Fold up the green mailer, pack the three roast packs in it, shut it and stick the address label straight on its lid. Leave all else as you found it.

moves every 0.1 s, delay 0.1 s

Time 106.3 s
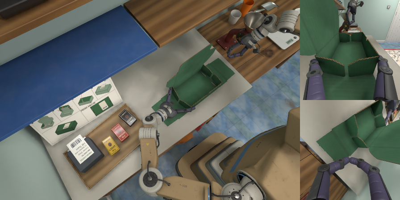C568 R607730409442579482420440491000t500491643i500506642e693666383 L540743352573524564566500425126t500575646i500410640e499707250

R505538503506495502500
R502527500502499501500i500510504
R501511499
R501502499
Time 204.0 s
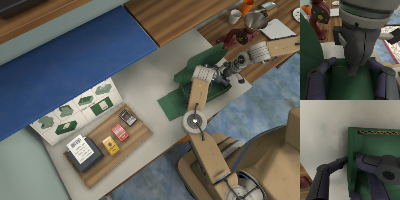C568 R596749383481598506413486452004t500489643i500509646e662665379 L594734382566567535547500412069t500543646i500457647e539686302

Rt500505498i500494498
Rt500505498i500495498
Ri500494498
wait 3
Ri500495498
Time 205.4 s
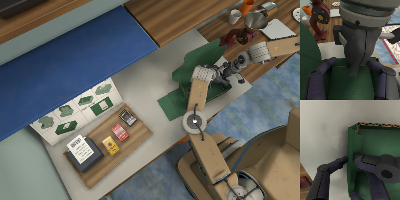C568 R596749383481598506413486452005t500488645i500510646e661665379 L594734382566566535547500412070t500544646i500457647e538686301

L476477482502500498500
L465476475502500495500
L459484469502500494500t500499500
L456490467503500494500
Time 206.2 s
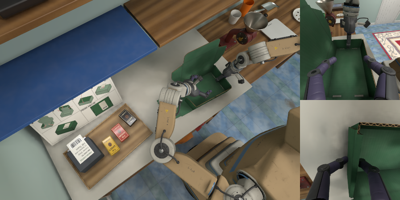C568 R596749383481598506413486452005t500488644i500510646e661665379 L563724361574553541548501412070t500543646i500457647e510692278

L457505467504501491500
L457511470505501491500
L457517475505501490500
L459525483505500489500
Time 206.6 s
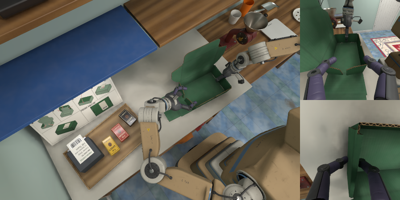C568 R596749383481598506413486452005t500488645i500510646e661665379 L544727347580540544548501412070t500543646i500457647e501698262

L466529491505500490500
L479520496503500494500
L492508499501500498500
hold
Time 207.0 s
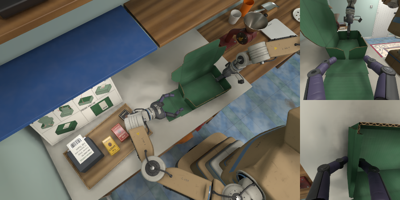C568 R596749383481598506413486452005t500488645i500510646e661665379 L530737344585527546548500412070t500543646i500457647e502701261

hold
L502499499500500500500
hold
Lt500504500i500497500
Lt500519500i500482500
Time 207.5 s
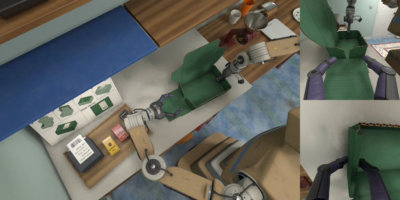C568 R596749383481598506413486452005t500488645i500510646e661665379 L530737344585527546548500412070t500543646i500457647e502701262

Lt500539494i500461494
Lt500548484i500453487
Lt500538481i500458481
Lt500521486
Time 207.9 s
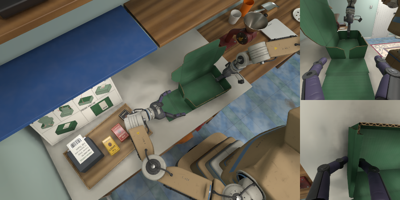C568 R596749383481598506413486452005t500488644i500510646e661665379 L530737344585527546548500412126t500588637i500416640e502701262

Lt500509493
Lt500505495
Lt500501498
L507501503i500497498
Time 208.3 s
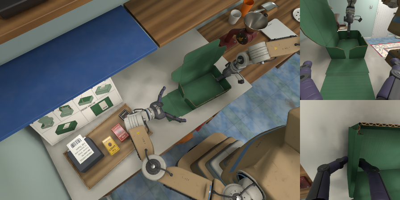C568 R596749383481598506413486452005t500488644i500510646e661665379 L530737344585527546548500412126t500601627i500401631e502701262

L514506511501500499500
L520510516501500498500
L522510517501499498500
L524507516501499499500
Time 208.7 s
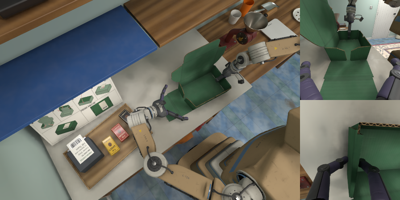C568 R596749383481598506413486452005t500488644i500510646e661665379 L535740348585525546547500412126t500601627i500398629e504704266

L525503514
L526500513
L525499512
L520498509
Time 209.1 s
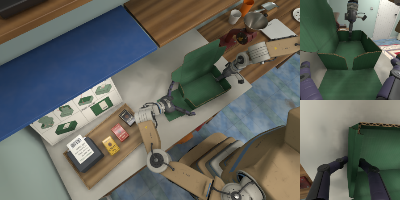C568 R596749383481598506413486452005t500489644i500510646e661665379 L545743355585524546548500412126t500601627i500398629e507709269

L511498504
L505498501
hold
hold
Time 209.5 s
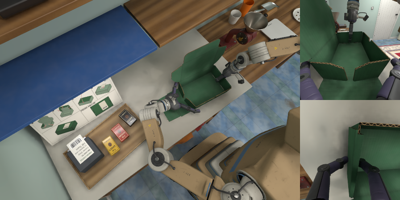C568 R596749383481598506413486452005t500489644i500510646e661665379 L550743358585524546548500412126t500601627i500398629e509711271

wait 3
L502498500
L503498500
hold
hold
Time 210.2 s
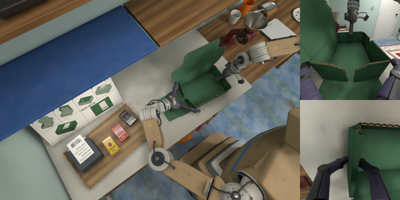C568 R596749383481598506413486452005t500489644i500511646e661665379 L551743358585524547548500412126t500601627i500398629e509711271

hold
Lt500499501i500501501
Lt500493506i500508506
Lt500484514i500518513
Lt500477517i500524516
Lt500480513i500522513
hold
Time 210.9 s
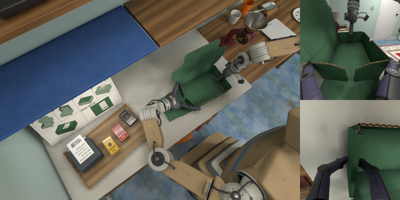C568 R596749383482598506413487452005t500488645i500510646e661665379 L550743358585524547548500412126t500590637i500409637e509711271

Ri500495499 L503500500t500489506i500514507
Lt500488506i500516507
Lt500486506i500518508
Lt500492504i500500501
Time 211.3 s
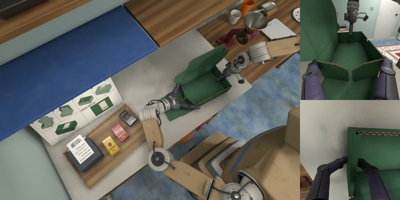C568 R596749383482598506413487452005t500487645i500509646e661665379 L550742358585524546548500412126t500584642i500415641e509711271

Li500499500
Li500501501
Li500506503
hold
Li500505503
hold
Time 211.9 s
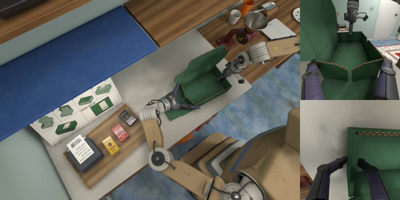C568 R596749383482598506413487452004t500488645i500508646e661665379 L550742358585524546548500412126t500583642i500412640e509711271

hold
hold
hold
Rt500512494i500486494
Rt500520489i500474486
Rt500525486i500469481
hold
Ri500469481
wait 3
L500499499
L486496491e495492495
L473493484e491486491
L478493486
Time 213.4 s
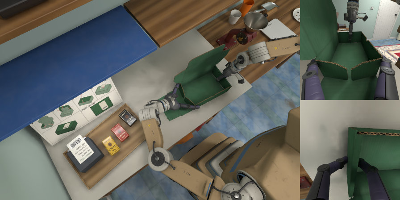C568 R596749383481598506413486452003t500489644i500508646e661665379 L548742357585524546548500412126t500580644i500412640e508709270

L493496494i500501501
hold
hold
hold
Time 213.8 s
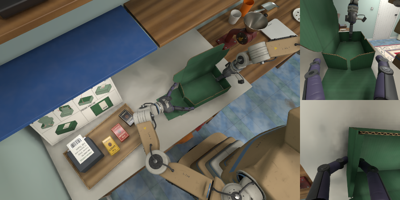C568 R596749383481598506413486452003t500489644i500508646e661665379 L542741354585524547548500412126t500576646i500416642e506707268

L501490485499501502500t500497500i500516504
L501481473497502505500t500487500i500522504
L505475476496502508500
L511472489495501510500t500490500i500512500
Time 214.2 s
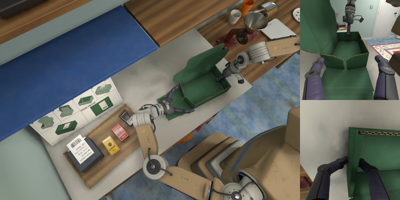C568 R596749383481598506413486452003t500489644i500508646e661665379 L541737348585528545547500412125t500571646i500429647e503706262

L519472503494501511500t500494500i500511500
L524476512494501510500i500511500
L529483517495501509500t500496500i500512500
L531489520497500507500t500495500i500512500
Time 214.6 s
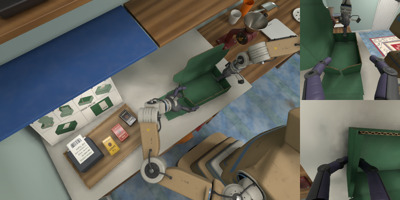C568 R596749383481598506413486452003t500489644i500508646e661665379 L549726349579546541546500411095t500559646i500447647e503696266

L532492521497500506500t500493500i500505500
L533493521497500506500t500491500i500505500
L533496521497499506500t500491500
L532498521498499506500t500498500i500501500
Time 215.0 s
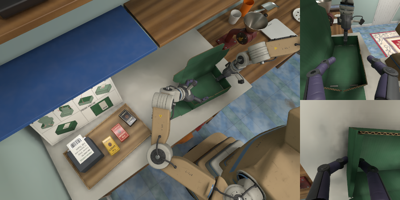C568 R596749383481598506413486452003t500489644i500508646e661665379 L563724359575555538546499411078t500550646i500455647e510692278

L532500521498500505500t500497500i500512499e523487527
L533501520498500504500t500499500i500501500
L532503520499499504500t500497500
L532504520499499504500i500501500
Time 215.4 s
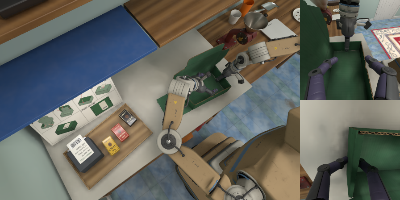C568 R596749383481598506413486452002t500489644i500508646e661665379 L575725367571561536546499411068t500547646i500462646e517688287

L532505520499500503500t500497500i500498500
L530506519499500503500t500498500
L525511518499499503500i500497500
L519514516
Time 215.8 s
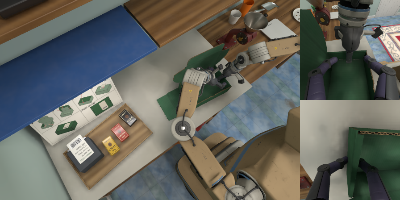C568 R596749383481598506413486452003t500489644i500508646e661665379 L589728377568565534545499411069t500544646i500458647e534685299

L511509509500500501500
L504504503
hold
L500499498
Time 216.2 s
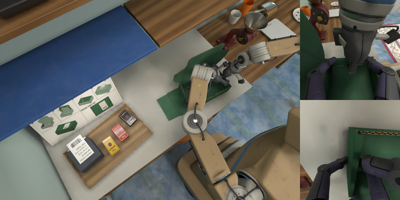C568 R596749383481598506413486452002t500489644i500508646e661665379 L593732381567567534546499411069t500544646i500457647e540685302

hold
hold
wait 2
L499499497
hold
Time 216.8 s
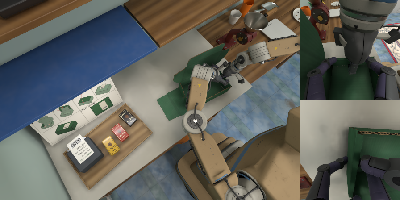C568 R596749383481598506413486452002t500489644i500508646e661665379 L593732381567567534546500411069t500544646i500457647e540686302

hold
hold
L501500498500499500500
L502502498
L502502498
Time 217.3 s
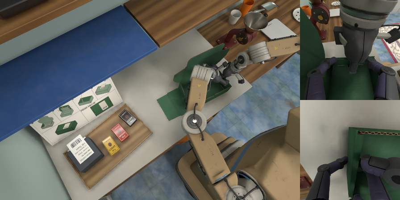C568 R596749383481598506413486452002t500489644i500508646e661665379 L593733381566567534546500411069t500544646i500457647e539686302

L501502498
L499503498
L499503497
L499504497
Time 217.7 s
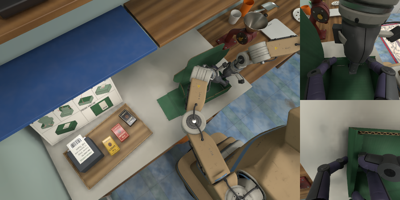C568 R596749383481598506413486452003t500489644i500508646e661665379 L593734381566566535546500411069t500544646i500457646e539687302

L499504497
L499504497
hold
hold
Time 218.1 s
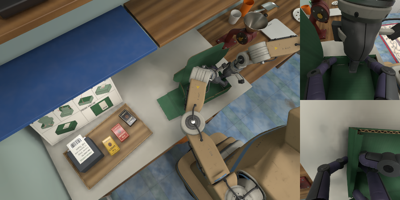C568 R596749383481598506413486452002t500489644i500508646e661665379 L593735381566566535547500411069t500544646i500457646e538688301

L501497497i500499501
L501493497
L502492499
L503495500
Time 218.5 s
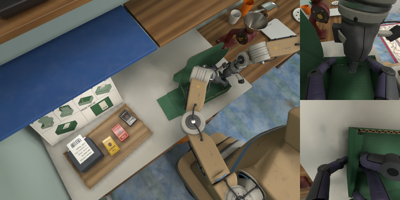C568 R596749383481598506413486452002t500489644i500508646e661665379 L593733381566567535547500411070t500543646i500456647e538687301

L503500499
L501503498
L500504497
L500505497
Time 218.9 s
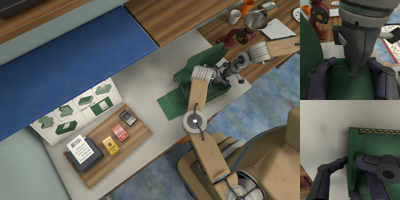C568 R596749383481598506413486452003t500489644i500508646e661665379 L594734382566566535546500411070t500544646i500456647e540687302

Li500501500
L499505497
Li500501499
Ri500468480 L499505497i500502499
hold
L499507497
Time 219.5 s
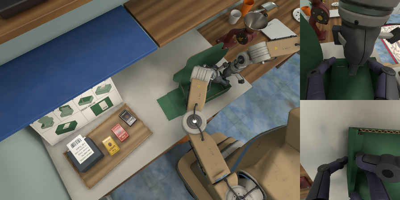C568 R596749383481598506413486452002t500489644i500508646e661665379 L594734382567566535546500411071t500543646i500456646e539687302

L498509497
L498510497i500503501
L498511497
L498511497
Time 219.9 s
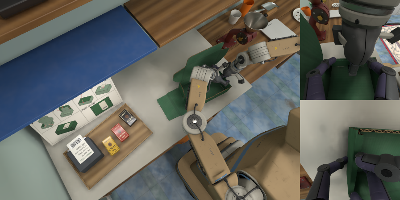C568 R596749383481598506413486452003t500489644i500508646e661665379 L594734382567565535546500411071t500544646i500456646e539688302

hold
hold
R500500499
R500502499 L498510497
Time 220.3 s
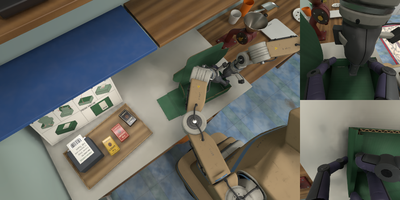C568 R596749383481598506413486452003t500489644i500508646e661665379 L594734382568565535546500411071t500544646i500457646e539688302

R500504499
R500506499 L498509497i500502501
R500506499
R500507499
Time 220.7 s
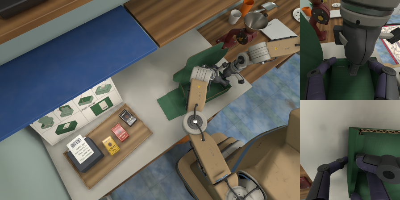C568 R596749383481598506413486452002t500490643i500509646e661666379 L594734382567565535546500411070t500544646i500457646e540688302

Rt500522488i500466479 L498509497499500502500t500498500i500502501
Rt500520490i500465477
hold
hold
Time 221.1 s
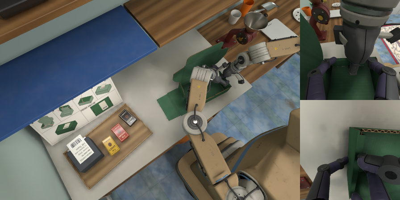C568 R596750383481598506413486452002t500490643i500509646e661666380 L594734382567565535547500412070t500544646i500457647e540688302

R499507498
R500508498 Lt500497500
R500509498
R500510499
Li500501501
R499510498
hold
Lt500497501
Rt500518491i500468480
Rt500514494i500474485 Lt500496501
R500509498t500511496i500478489 Lt500496500
R500508498t500508497i500481491
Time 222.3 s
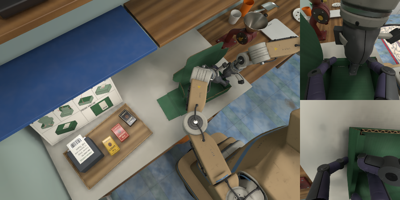C568 R596750383481598506413486452003t500490643i500510645e661666380 L594734382567565535546500411070t500544647i500457647e540688302

R499507498t500507499i500483493
Rt500506499i500485494 Li500501500
Rt500506499i500486495
R500505499t500506498i500488495
Ri500489496e499500500 Li500501500
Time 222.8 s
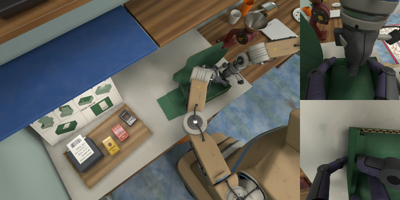C568 R596750383481598506413486452004t500489644i500509645e661667380 L594734382567565535546500411070t500544646i500457647e540688302

hold
Rt500505498
Rt500505499
R500503499i500490497 L499510497t500496499
R500502499 L499511497
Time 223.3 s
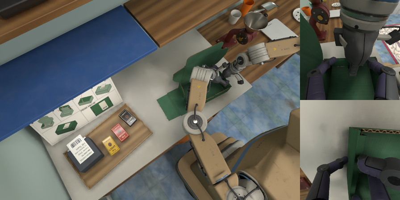C568 R596751383481598506413486452004t500488644i500509645e661666379 L594734382567565535546500411070t500544646i500457646e540688302

L498512497
R500501499i500490496 L498513498t500496500i500502501
hold
L498513497i500502501
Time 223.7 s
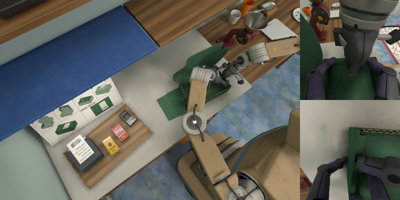C568 R596750383481598506413486452005t500488645i500509646e661666379 L594734382567565536547500411071t500544645i500457646e539688302

Lt500495501
hold
Rt500504498i500493497 Lt500495501
R500501499t500501499i500497499
R500500499t500499500i500501500 Li500503501
Rt500498500i500502500
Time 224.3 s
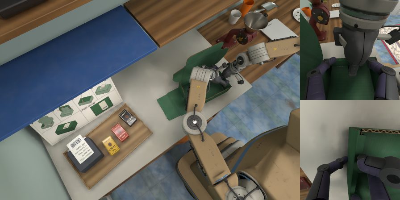C568 R596750383481598506413486452005t500488644i500510646e660666379 L594734382568565535546500411070t500544646i500456646e539688302

hold
Rt500499500
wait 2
L499511497
L499508497t500495500i500503501
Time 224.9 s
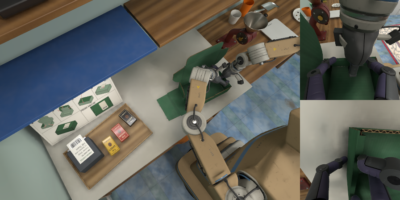C568 R596751383481598506413486452009t500486645i500512646e660666379 L594734382568565535546500411070t500544646i500457646e539688302

L499505497t500495500
L499503497i500503501
Rt500501500i500501500
L499503497i500503501
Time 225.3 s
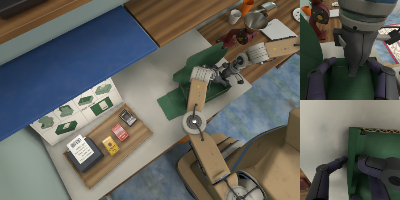C568 R596751383481598506413486452009t500486645i500512646e661666379 L594734382567566535546500411069t500543646i500457647e539688302

Ri500502500
hold
L500502497t500498500i500503500
L500500497t500499500
L500496497
L500493497t500501499i500502499
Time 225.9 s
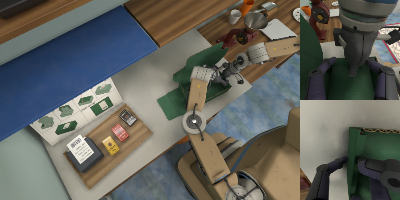C568 R596751383481598506413486452011t500486645i500514646e661666379 L594734382566566535546500411066t500541646i500458648e539687302

L500491497t500502499i500500499
L500494497t500503500i500498499
hold
Li500498500
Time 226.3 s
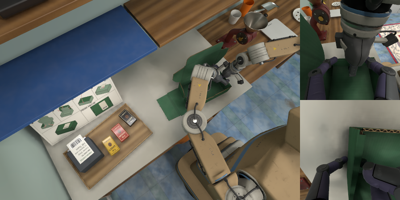C568 R596751383481598506413486452011t500486645i500514646e661666379 L594731382566567535546500411066t500542646i500459647e539685302

hold
Rt500493500i500507500 L498497496t500494500i500506500
Rt500481501i500519500 L485486490500499501500t500488500i500512500
R500495498500500501500t500470501i500530500 L471477483499498501500t500488500i500512500
R499476497498501504500t500473501i500528501 L460479476499497502500t500488500i500512500e467489480
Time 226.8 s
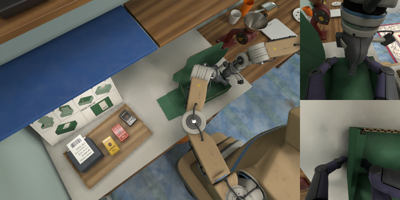C568 R596751384481598506413486452024t500479645i500520646e661666379 L591729380565567535547500412059t500538646i500462647e537685301

R498456497496502506500t500482500 L456488472498496502500t500488500i500512500e464493475
R498446496495502507500i500509500 L454492471498495502500t500488500i500512500
R497449496494504507500 L454493471498495503500t500495500i500505500
R496460497491510506500 L452494471498496503500t500492498i500511497
